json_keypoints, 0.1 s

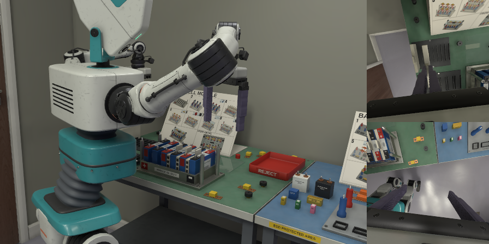R 297 -325 1128, 0 0 -100, 0 -100 0, 128. L 477 463 1042, 0 0 -100, 30 -96 0, 7. Base. Camera -478 -1123 1399, 60 76 -24, 79 -61 3
{"right": {"points": [296.6, -324.5, 1248.3, 296.6, -250.6, 1128.3, 296.5, -398.6, 1128.4]}, "left": {"points": [477.3, 462.4, 1161.8, 481.3, 449.7, 1041.8, 473.3, 475.6, 1041.8]}, "base": [0.0, 0.0, 0.000]}

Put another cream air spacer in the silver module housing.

{"right": {"points": [296.5, -324.7, 1248.3, 296.5, -250.8, 1128.3, 296.5, -398.8, 1128.3]}, "left": {"points": [467.6, 412.7, 1170.8, 470.6, 403.4, 1050.8, 464.7, 422.6, 1050.8]}, "base": [0.0, -0.1, 0.000]}
